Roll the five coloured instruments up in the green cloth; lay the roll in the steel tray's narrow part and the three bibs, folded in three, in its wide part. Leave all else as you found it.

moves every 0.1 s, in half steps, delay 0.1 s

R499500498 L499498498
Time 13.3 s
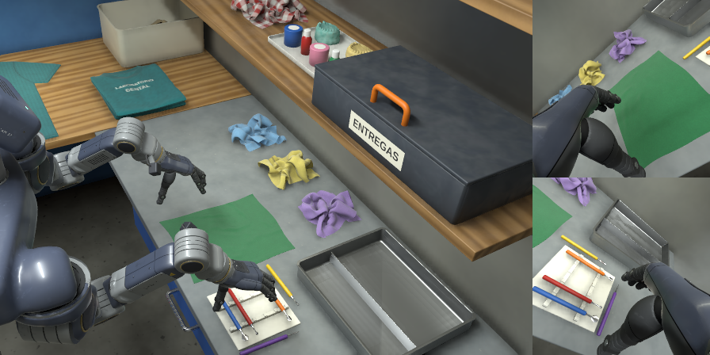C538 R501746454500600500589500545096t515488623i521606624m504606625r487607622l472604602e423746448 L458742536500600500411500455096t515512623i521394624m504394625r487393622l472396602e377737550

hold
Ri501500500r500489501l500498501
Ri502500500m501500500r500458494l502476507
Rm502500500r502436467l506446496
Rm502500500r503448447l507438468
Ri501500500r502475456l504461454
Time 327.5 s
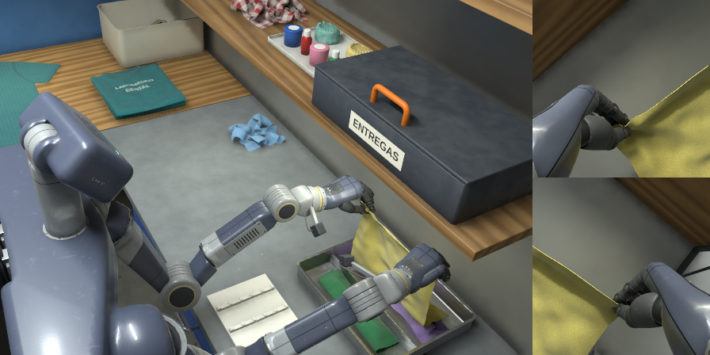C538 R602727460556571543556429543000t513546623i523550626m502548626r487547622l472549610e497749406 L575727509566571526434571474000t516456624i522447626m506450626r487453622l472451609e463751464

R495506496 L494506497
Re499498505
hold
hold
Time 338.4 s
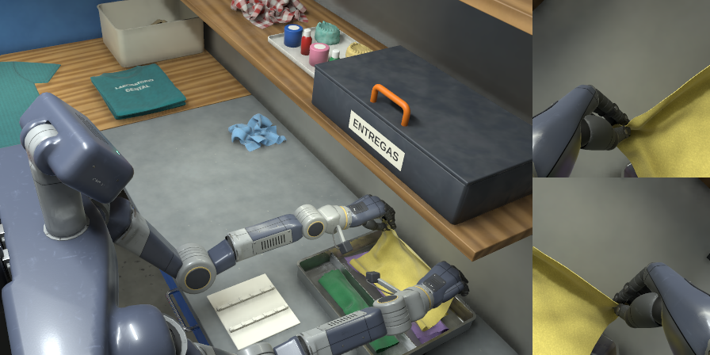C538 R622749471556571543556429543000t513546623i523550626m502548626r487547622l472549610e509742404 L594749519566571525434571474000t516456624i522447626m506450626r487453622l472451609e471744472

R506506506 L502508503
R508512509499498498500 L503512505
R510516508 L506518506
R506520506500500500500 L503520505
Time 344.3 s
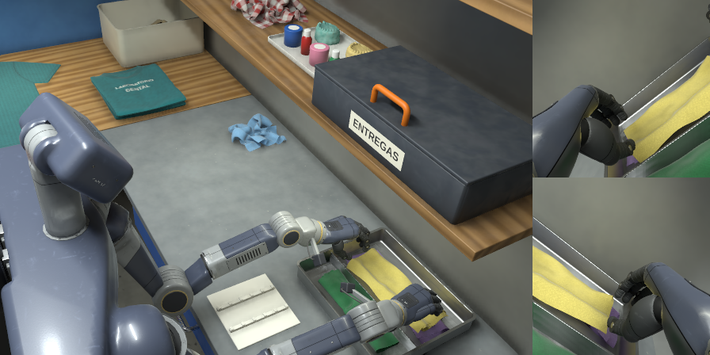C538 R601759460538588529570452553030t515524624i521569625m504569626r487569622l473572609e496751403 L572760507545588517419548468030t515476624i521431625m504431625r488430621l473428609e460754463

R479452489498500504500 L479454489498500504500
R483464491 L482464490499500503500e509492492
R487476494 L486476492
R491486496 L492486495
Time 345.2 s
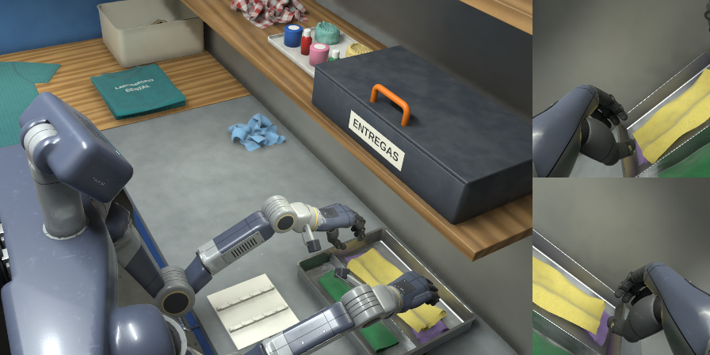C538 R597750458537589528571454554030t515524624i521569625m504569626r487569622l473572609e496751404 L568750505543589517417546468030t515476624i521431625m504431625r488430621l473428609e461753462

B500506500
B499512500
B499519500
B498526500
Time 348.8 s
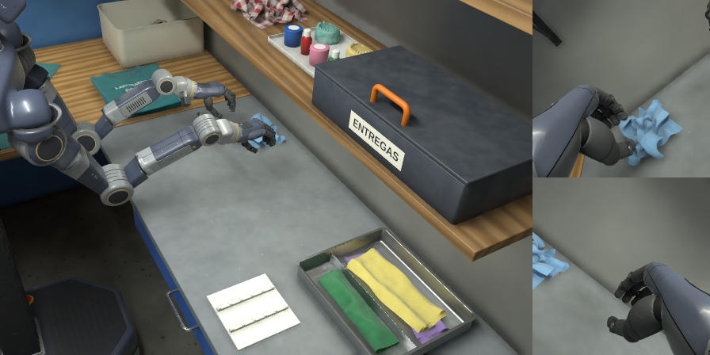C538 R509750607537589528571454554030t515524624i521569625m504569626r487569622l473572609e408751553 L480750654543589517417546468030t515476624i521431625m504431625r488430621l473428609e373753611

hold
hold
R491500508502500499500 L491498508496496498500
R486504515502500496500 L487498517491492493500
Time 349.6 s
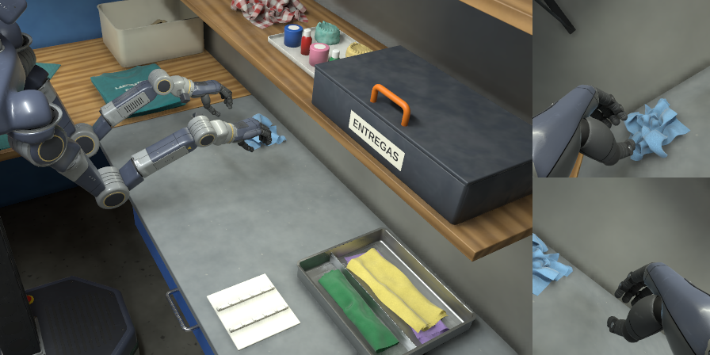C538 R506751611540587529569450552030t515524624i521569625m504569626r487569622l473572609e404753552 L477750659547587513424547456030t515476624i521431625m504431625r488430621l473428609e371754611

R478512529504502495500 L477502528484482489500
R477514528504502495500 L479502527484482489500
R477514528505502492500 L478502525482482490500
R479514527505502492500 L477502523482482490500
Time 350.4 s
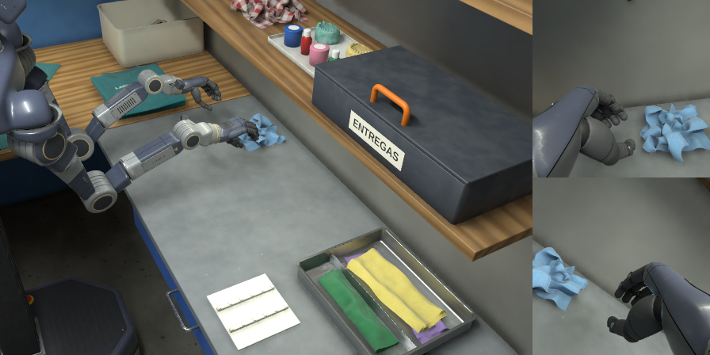C538 R497757624548581534566441547030t515524624i521569625m504569626r487569622l473572609e395756552 L468751670559581504448542426030t515476624i521431625m504431625r488430621l473428609e367757609

R485516525504500495500 L480502514484482489500
R485516525504500495500 L480504514484482489500
R485516523504502495500 L482506513484482489500
R487516522504502495500 L481506511482482490500
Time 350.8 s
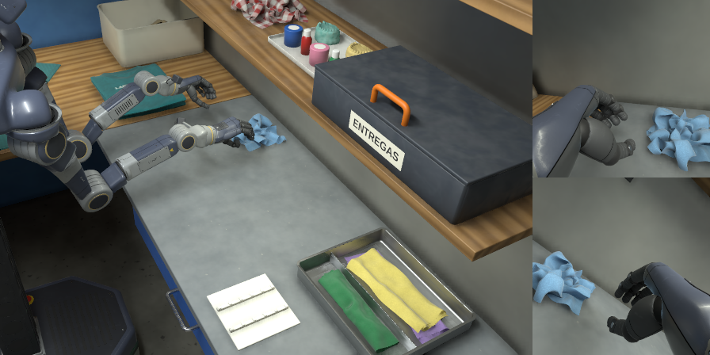C538 R494762631552577536563437544030t515524624i521569625m504569626r487569622l473572609e391756554 L464752674566575502464534413030t515476624i521431625m504431625r488430621l473428609e365758606

R487516522502500496500 L481506511482482490500
R487516522502500496500 L483508510484482489500
R490518522504502495500 L482510508484484489500
R490518522504502495500 L483510507483484487500
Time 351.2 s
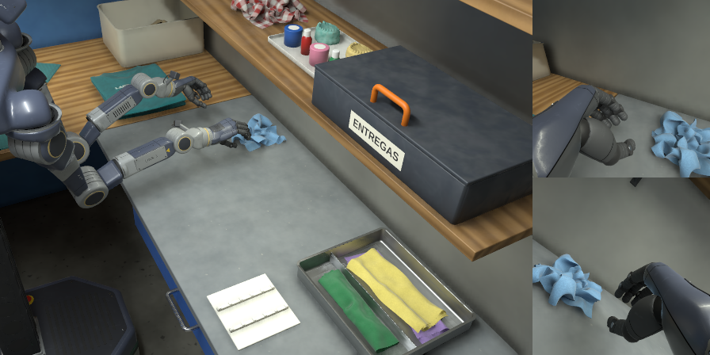C538 R492765636554575537562434543030t515524624i521569625m504569626r487569622l473572609e388755556 L461753677571570502478525406030t515476624i521431625m504431625r488430621l473428609e364758605

R489518521503500494500 L482512508482482490500
R491518519 L482512506482482490500
R492520518502500496500 L484512505484482489500
R492522518502502496500 L486512504484484489500e500498484
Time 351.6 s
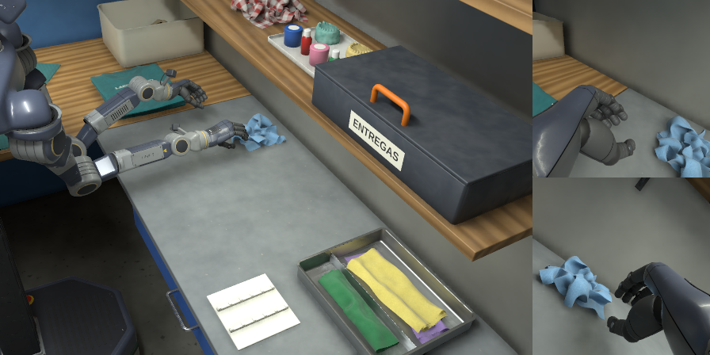C538 R490770641558572539559430540030t515524624i521569625m504569626r487569622l473572609e381748567 L457756679578563503494512401030t515476624i521431625m504431625r488430621l473428609e361759602

R491520517502500496500 L487510501485486490500
R493514511 L488508500489488493500
R499510503502502499500 L491506501492492495500
R499504503 L496502498495494499500
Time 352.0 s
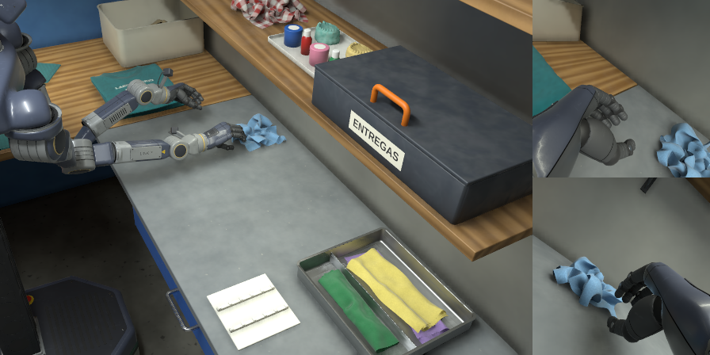C538 R488774645559570540558428539030t515524624i521569625m504569626r487569622l473572609e379742573 L455758680581558505504503400030t515476624i521431625m504431625r488430621l473428609e361759600

hold
R499500498 L498500497500500500500
hold
L499498498
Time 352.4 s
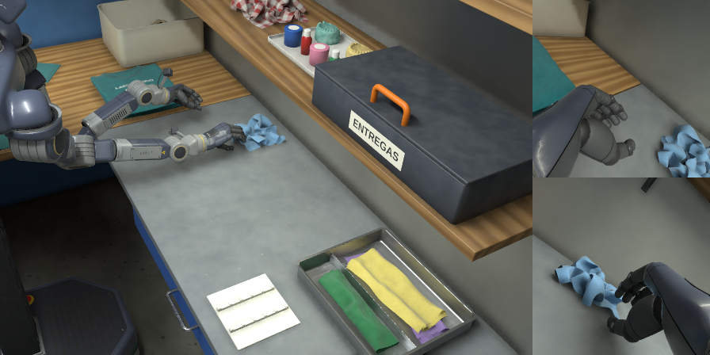C538 R488775646560569540558428539030t515524624i521569625m504569626r487569622l473572609e379740575 L454759680582557506507500400030t515476624i521431625m504431625r488430621l473428609e361758599

hold
hold
R500498496 L501498497
R501498495
hold
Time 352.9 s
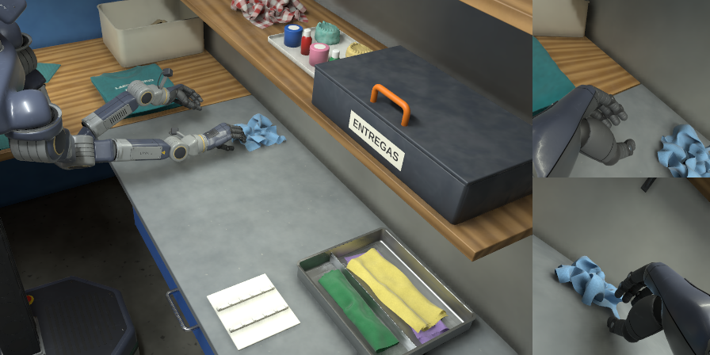C538 R488775645560569540558428539030t515524624i521569625m504569626r487569622l473572609e379740575 L455759680582557505507500400030t515476624i521431625m504431625r488430621l473428609e361758599

hold
hold
R499498498498498504500
R500498500494498506500
R504498502493498509500
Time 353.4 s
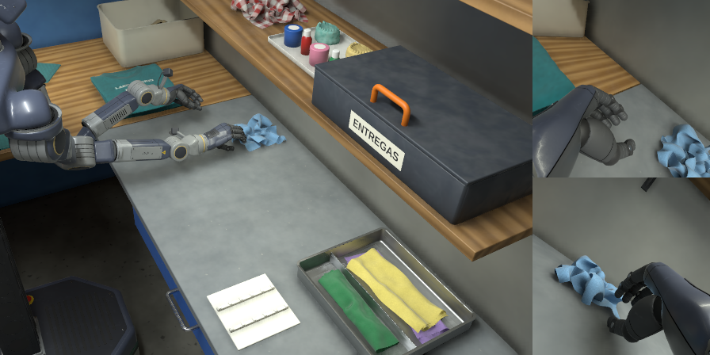C538 R489775645559570540558429539030t515524624i521569625m504569626r487569622l473572609e380741574 L455759680582557505507500400030t515476624i521431625m504431625r488430621l473428609e361758599

R504498507493498511500
R506500506491498512500
R507500508491498512500
R507502508492498514500
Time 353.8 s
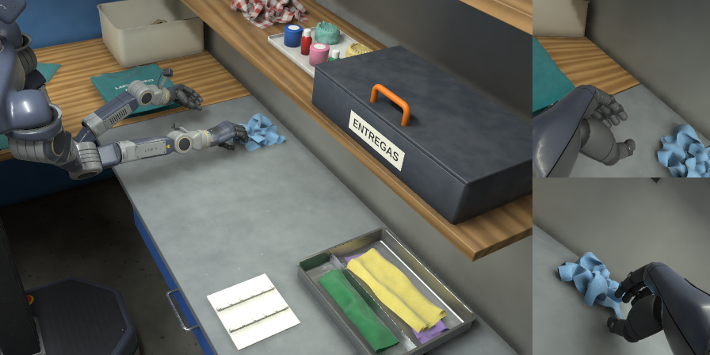C538 R490775647551578535564438545030t515524624i521569625m504569626r487569622l473572609e387746569 L455759680582557505507500400030t515476624i521431625m504431625r488430621l473428609e361758599

R510502508492498514500
R510502508491498512500
R512500509491498512500
R512502509491500512500
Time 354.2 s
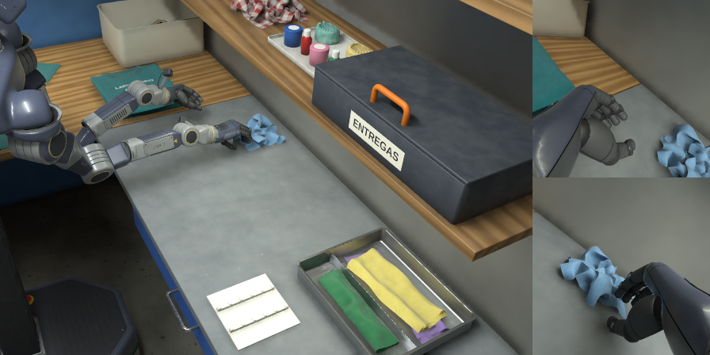C538 R492776649542585530569448550030t515524624i521569625m504569626r487569622l473572609e394743570 L455759680582557505507500400030t515476624i521431625m504431625r488430621l473428609e361758599

R514502508491500512500
R514504508493500511500
R514504508494500510500
R511504507493500509500
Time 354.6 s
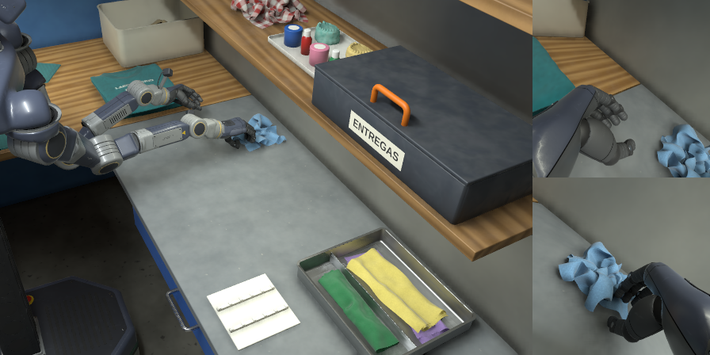C538 R495777651535590525573457553029t515525624i521569625m504569626r487569622l473572609e398739573 L454759680582557506507500400030t515476624i521431625m504431625r488430621l473428609e361758599

R512506505494500506500
R511506503
R508504502
R504504500505500492500
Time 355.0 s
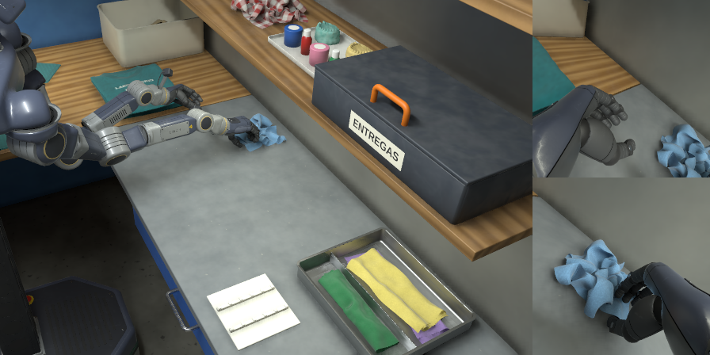C538 R497777652530593522575463554030t515524624i521569625m504569626r487569622l473572609e404733575 L454759680582557506507500400030t515476624i521431625m504431625r488430621l473428609e361758599

R501504497511500487500t499500500
R497502495513500483500
R499502494514500480500
R499502494514500480500
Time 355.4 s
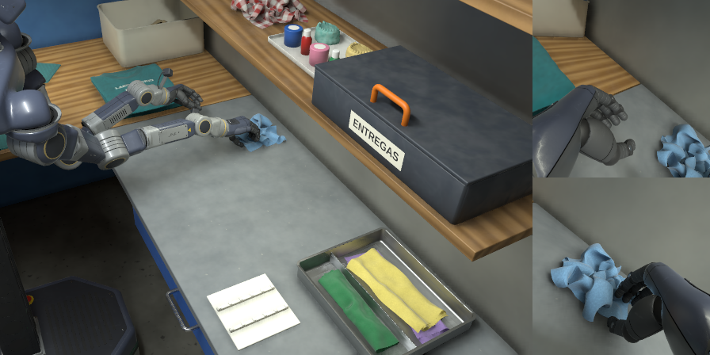C538 R498777653539588528571452551030t515524624i521569625m504569626r487569622l473572609e401738573 L454759680582557505507500400030t515476624i521431625m504431625r488430621l473428609e361758599

R499500494513500483500e486518488
R497500495511500484500e496522481
R497498495511500487500
R497498495510500489500
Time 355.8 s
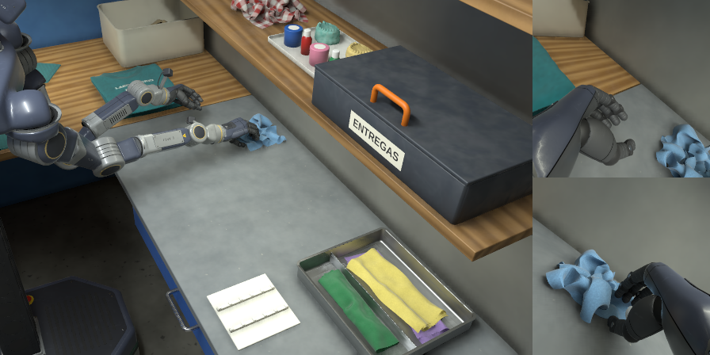C538 R498776653549580534565440547029t515525624i521569625m504569626r487569622l473572609e399741571 L455759680582557505507500400030t515476624i521431625m504431625r488430621l473428609e361758599

R497498495509500488500
R498496497508500486500
R496496498511498487500
R497496499511498487500
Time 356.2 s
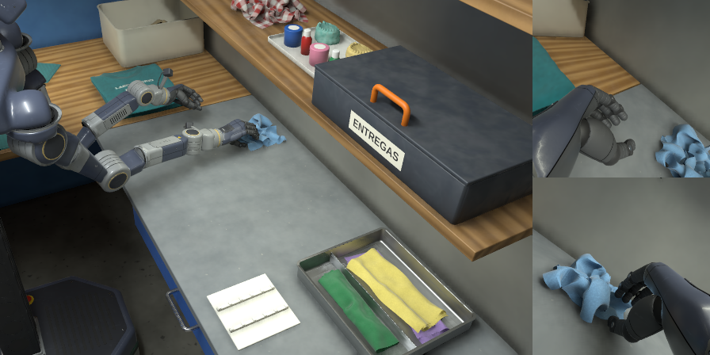C538 R499776652556573539560432543029t515525624i521569625m504569626r487569622l473572609e404746562 L455759680582557505507500400030t515476624i521431625m504431625r488430621l473428609e361758599

R497498499508498490500
hold
hold
hold
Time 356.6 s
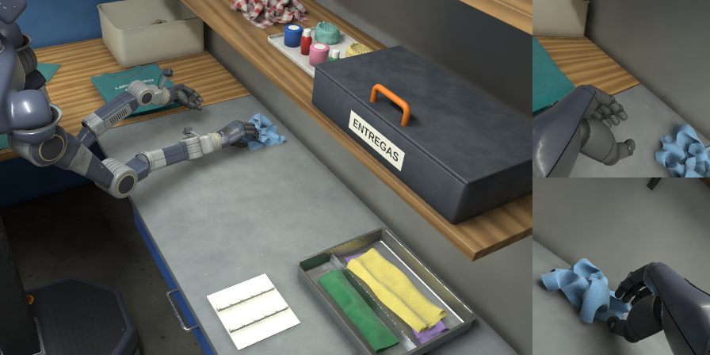C538 R499776653560567543554426540030t515524624i521569625m504569626r487569622l473572609e409748557 L455759680582557505507500400030t515476624i521431625m504431625r488430621l473428609e361758599

hold
hold
R497496499
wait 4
R500498496496502505500
R504500495493500509500
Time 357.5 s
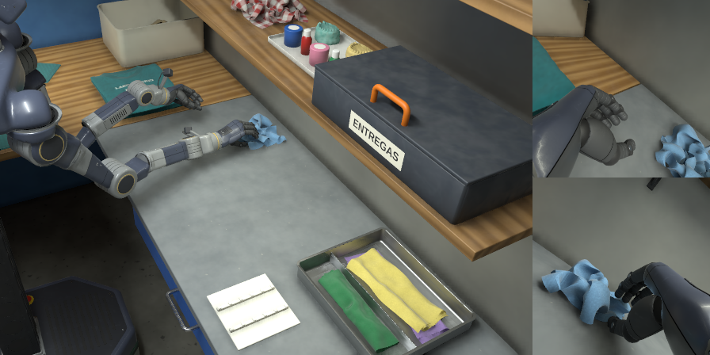C538 R499776652559569542556427540030t515524624i521569625m504569626r487569622l473572609e408748558 L455759680582557505507500400030t515476624i521431625m504431625r488430621l473428609e361758599

R505498497493500509500 L499498498
R506498494495500508500
R504498495
R507498496
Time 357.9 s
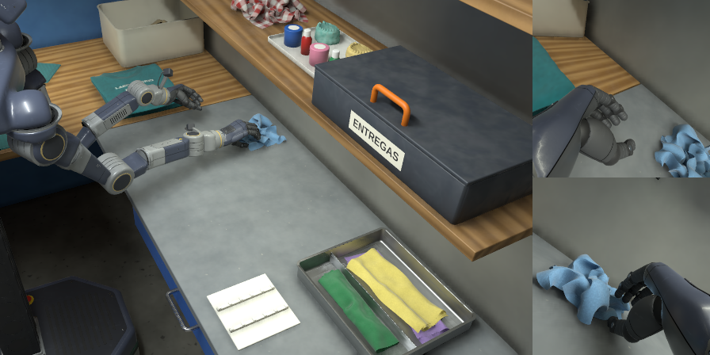C538 R500776652555573540559432543030t515524624i521569625m504569626r487569622l473572609e406746561 L455759680582557505507500400030t515476624i521431625m504431625r488430621l473428609e361758599

R508498498
R507498496502500496500
R505496497503500494500
R502496496505500492500
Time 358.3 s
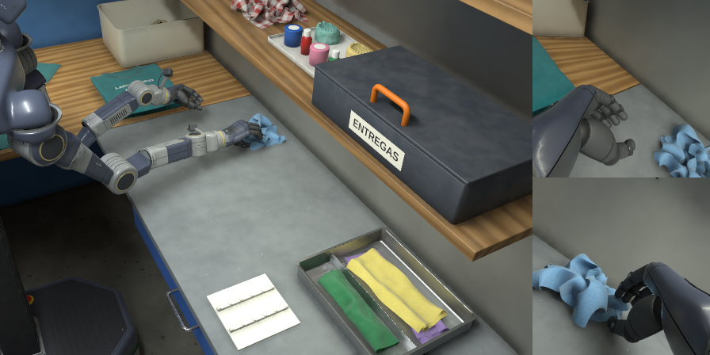C538 R502776652557572541558430542029t515525624i521569625m504569626r487569622l473572609e409746560 L455759680582557505507500400030t515476624i521431625m504431625r488430621l473428609e361758599

R502496496506500494500
R501496497506500494500
hold
hold
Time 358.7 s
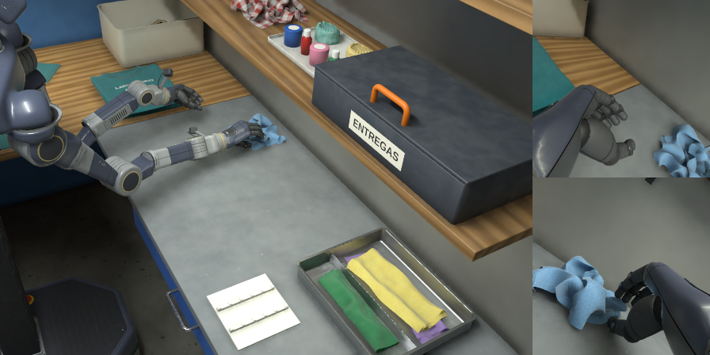C538 R503775652560567543554426539030t515524624i521569625m504569626r487569622l473572609e413746557 L455759680582557505507500400030t515476624i521431625m504431625r488430621l473428609e361758599

hold
R498494497502500496500
R496492498505500492500
R497492495507500491500
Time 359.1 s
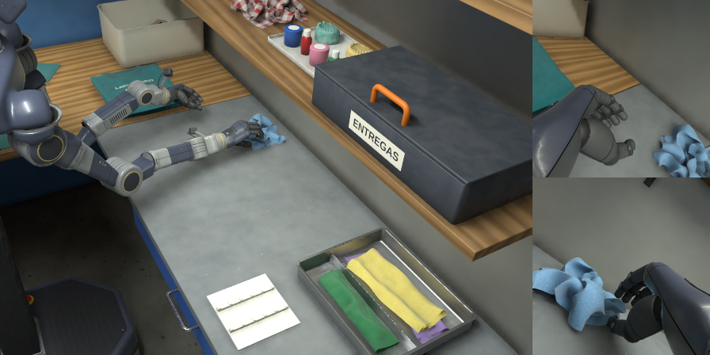C538 R503774652561565544553424538030t515524624i521569625m504569626r487569622l473572609e413746557 L455759680582557505507500400030t515476624i521431625m504431625r488430621l473428609e361758599

R497490495508500490500
R496488498507500489500
R496488498507500489500
R499488498508500490500
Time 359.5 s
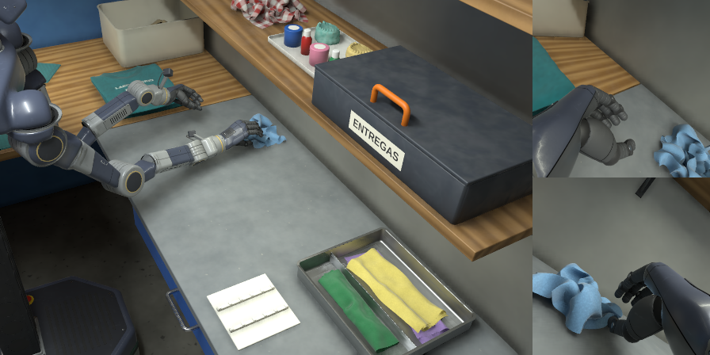C538 R503772652566558548547418534030t515524624i521569625m504569626r487569622l473572609e415746555 L455759680582557505507500400030t515476624i521431625m504431625r488430621l473428609e361758599

R500490500507500491500
R500494500
R500496500
hold
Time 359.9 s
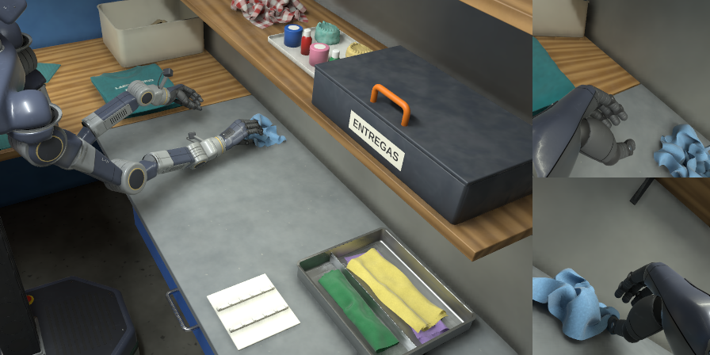C538 R503771652569553550543415531030t515524624i521569625m504569626r487569622l473572609e416745555 L455759680582557505507500400030t515476624i521431625m504431625r488430621l473428609e361758599

R499496498
hold
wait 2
R496498498498500504500
R495498496495500508500
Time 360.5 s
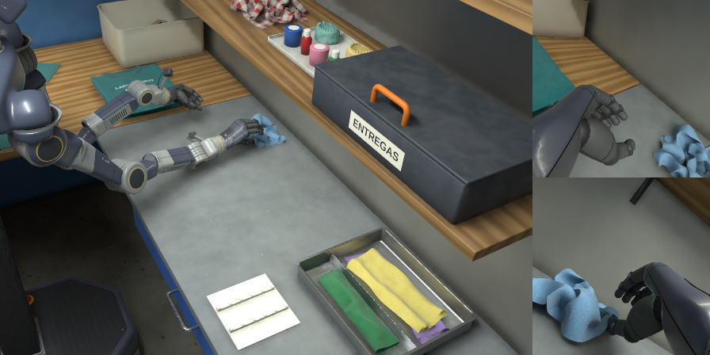C538 R504771652569553549543415531030t515524624i521569625m504569626r487569622l473572609e416744556 L455759680582557505507500400030t515476624i521431625m504431625r488430621l473428609e361758599

R494500494493500509500
R496500493492500510500
R499502494491500512500
R501504495490500515500
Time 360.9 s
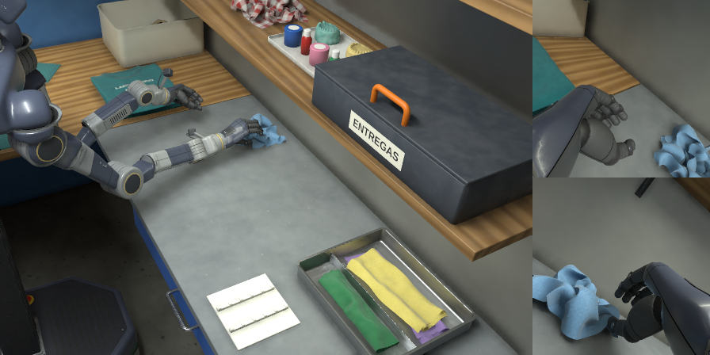C538 R503772651563562546550422537030t515524624i521569625m504569626r487569622l473572609e413747555 L455759680582557505507500400030t515476624i521431625m504431625r488430621l473428609e361758599

R502506496489500513500
R502506496489500513500e480492528
R504508495491500512500
R503506498492500510500
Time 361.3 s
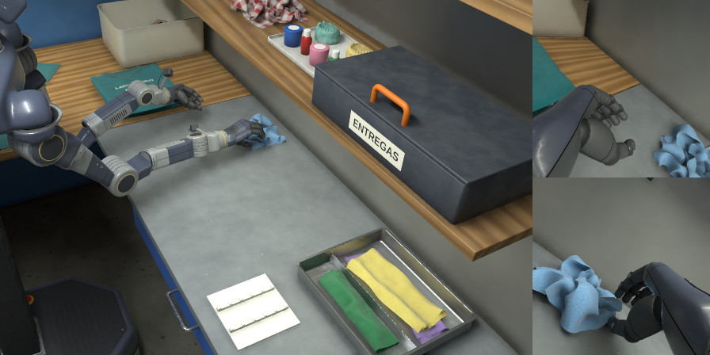C538 R504774650557571541558430542030t515524624i521569625m504569626r487569622l473572609e410747558 L455759680582557506507500400030t515476624i521431625m504431625r488430621l473428609e361758599

hold
R497500499
R496498498500500500500
hold
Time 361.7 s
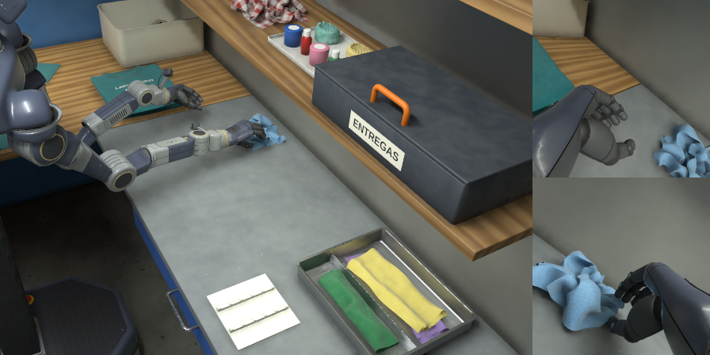C538 R504775650554574539560433544030t515524624i521569625m504569626r487569622l473572609e408745562 L455759680582557505507500400030t515476624i521431625m504431625r488430621l473428609e361758599

R498498497
hold
hold
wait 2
Re509500495
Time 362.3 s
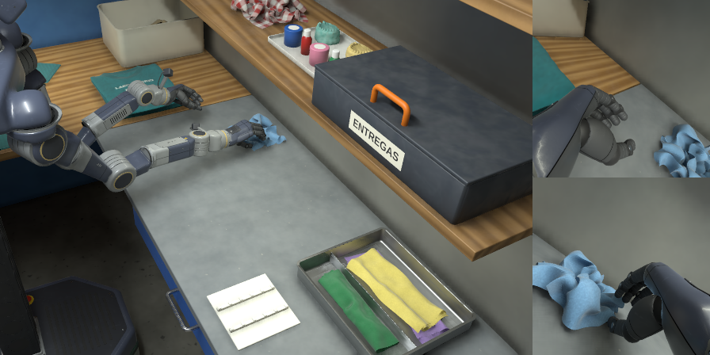C538 R504775650554574539560433544030t515524624i521569625m504569626r487569622l473572609e408745562 L455759680582557505507500400030t515476624i521431625m504431625r488430621l473428609e361758599

Re514500489
R498496497e518500487
Re519500484
Re520500486
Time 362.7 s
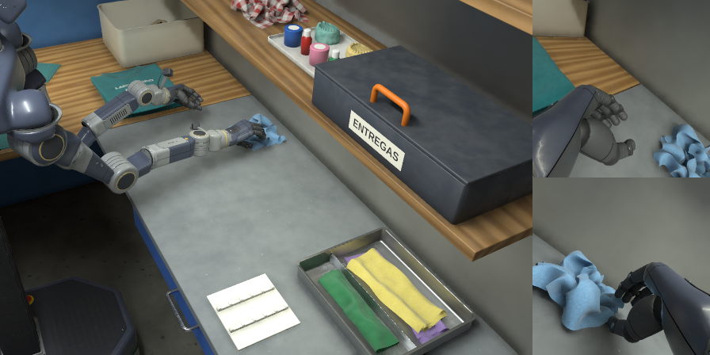C538 R504775650554574539560433544030t515524624i521569625m504569626r487569622l473572609e411745559 L455759680582557505507500400030t515476624i521431625m504431625r488430621l473428609e361758599

R499498498499500503500t500505500i500495500m500495500r500495500l500495500e515498494
R501498497495500508500e501494509
R500496500492500510500t500502500i500498500m500498500r500495500l500495500
R499496503489500513500t501511497i499494498m500497498r500494500l500494500
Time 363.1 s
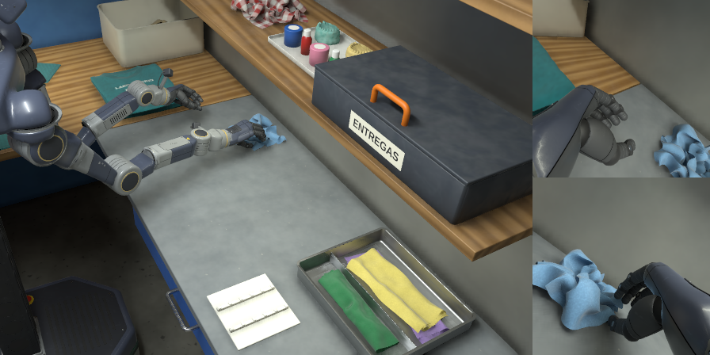C538 R505775650552576538562435545023t515527624i521566626m504566626r487566622l472568609e412745559 L455759680582557505507500400030t515476624i521431625m504431625r488430621l473428609e361758599

R500498500487500517500t502520494i499489497m500494498r500494500l500494500
R498500501488500519500t502521493i499489497
R501500502486500520500t501512496
R501502502485500518500t500502500i500498500m500498500r500498500l500498500
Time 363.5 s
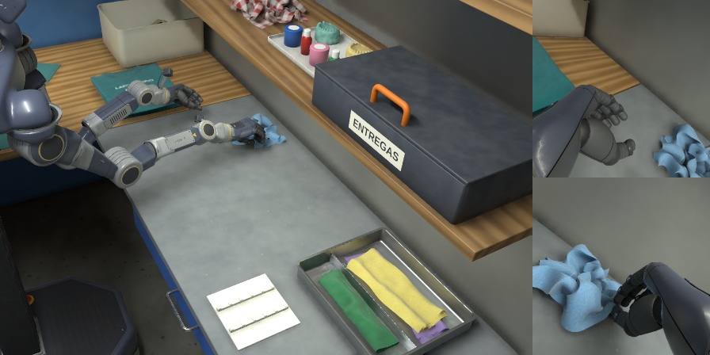C538 R504776651543585531569447549000t516544620i520556623m504560624r487559622l472562609e413741562 L455759680582557505507500400030t515476624i521431625m504431625r488430621l473428609e361758599

R500502500485500518500t500496502i500500501r500498500l500498500
R500504500486500520500t500494503i501501501m500500501r500497500l500497500
R502502499486500520500t500494503r500497500l500497500
R502502499486500520500t499495502
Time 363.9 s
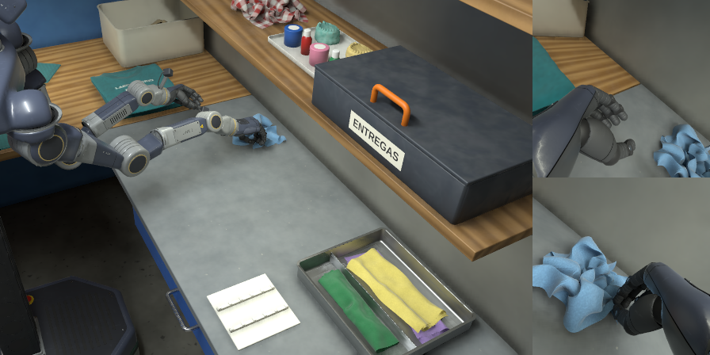C538 R504777651529593521576464554000t516542621i520556624m505558624r487557622l472559609e418733567 L455759680582557505507500400030t515476624i521431625m504431625r488430621l473428609e361758599

R500502500487500517500t499496501r500498500l500498500
R499502498491500512500i500501501
R497500495495500508500t500497501
Ri500501501
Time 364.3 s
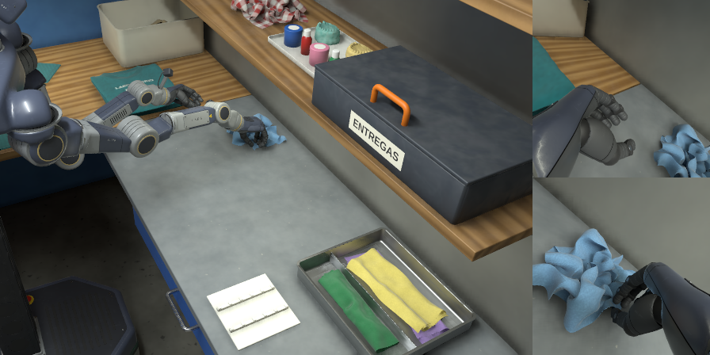C538 R505778651516598511580480557007t515537623i521558625m504559625r487554622l472556609e425719571 L455759680582557505507500400030t515476624i521431625m504431625r488430621l473428609e361758599

R495496496499500503500
hold
Rr500499500l500499500
hold
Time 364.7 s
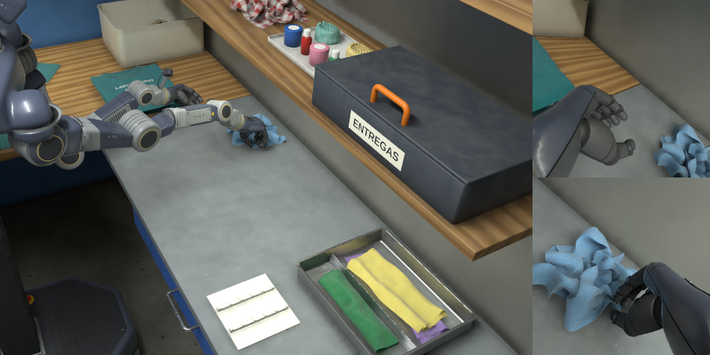C538 R504778651514598511580482557009t515535624i521558625m504559625r487554622l472556609e426717571 L455759680582557505507500400030t515476624i521431625m504431625r488430621l473428609e361758599

hold
hold
R497498495
R496498493
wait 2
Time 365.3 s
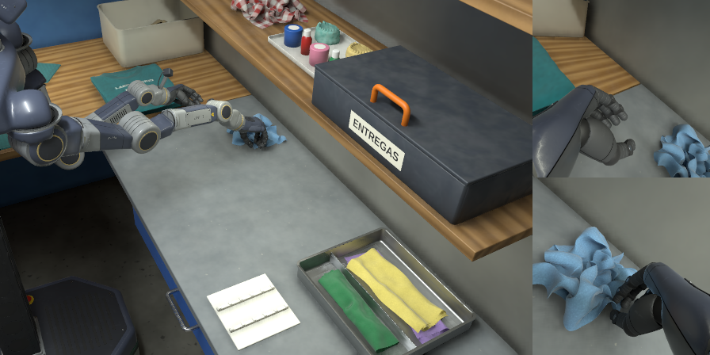C538 R504778650515598511580482557009t515535624i521558625m504559625r487553622l472555609e425718571 L455759680582557505507500400030t515476624i521431625m504431625r488430621l473428609e361758599

hold
R495494496503500494500t500499501i500501500r500501500l500501500
R494490494507498489500t500496501i500504500m499503501r500506500l500505501
R491488493511498484500t500492500i500508500m499508501r501507499l500509501
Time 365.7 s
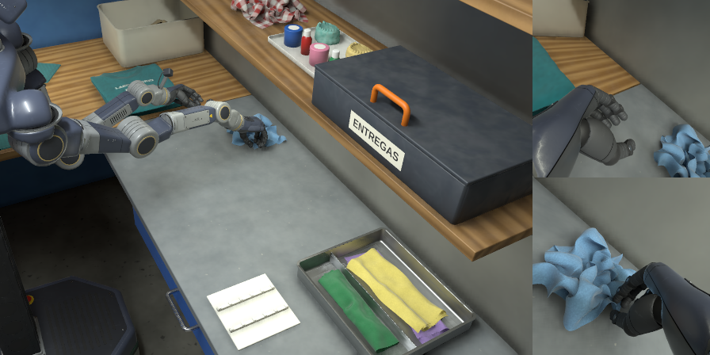C538 R504778650517598512579479557010t515534624i521559625m504559625r487554622l472556609e424722571 L455759680582557505507500400030t515476624i521431625m504431625r488430621l473428609e361758599

R491484493514498480500t500491500i500510500m500510501r501511500l500512500
R490486494516498479500r500508500
R491486493516498479500m500504500r500509500l501507499
R489486490515494482500l500505500
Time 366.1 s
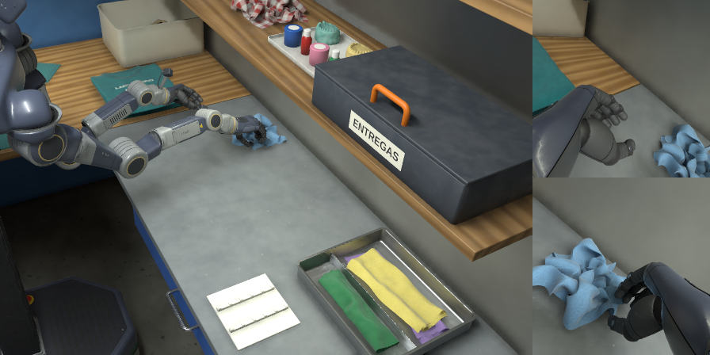C538 R503774650533591524573459555029t515525625i521569625m504569626r488566622l472568609e415739564 L455759680582557505507500400030t515476624i521431625m504431625r488430621l473428609e361758599

R485486490515492482500r500504500
R483488487515490482500l500502500
R478490487515488482500
R479494484514486485500
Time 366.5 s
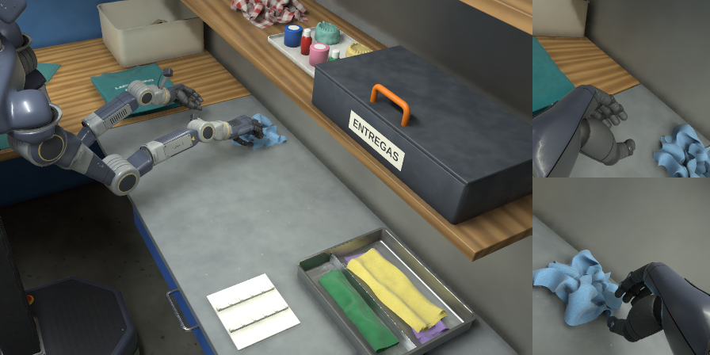C538 R500772648542584535563445555030t515525625i521569625m504570626r488570621l472572609e411746559 L455759680582557505507500400030t515476624i521431625m504431625r488430621l473428609e361758599

R476498484514484485500
R474502483513482487500
R472504484513482490500
R474506488511484491500
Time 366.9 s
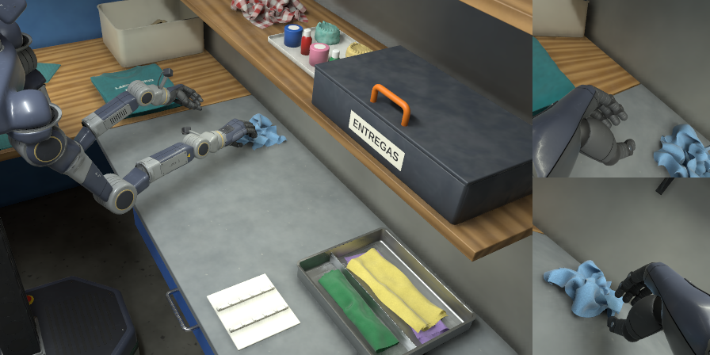C538 R495771646545575549550433556030t515525625i521569625m504570626r488570622l472572609e410753546 L455759680582557505507500400030t515476624i521431625m504431625r488430621l473428609e361758599

R475510489508486493500
R481508491505488497500
R487506494503492498500
R494502497502496499500
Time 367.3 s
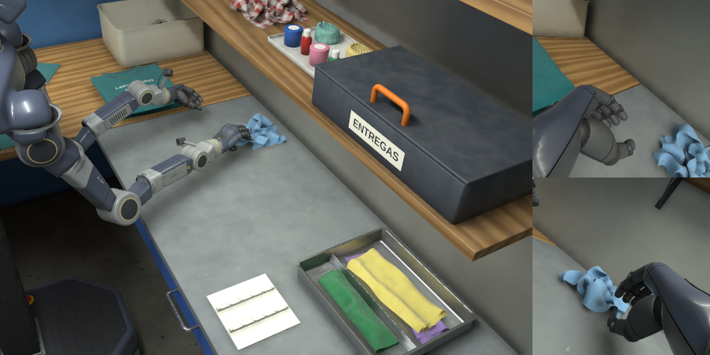C538 R490773644543570557541428556030t515525625i521569625m504570626r488570622l472572609e415754535 L455759680582557505507500400030t515476624i521431625m504431625r488430621l473428609e361758599

hold
R497498499
R497498499
hold
R501498502500498500500
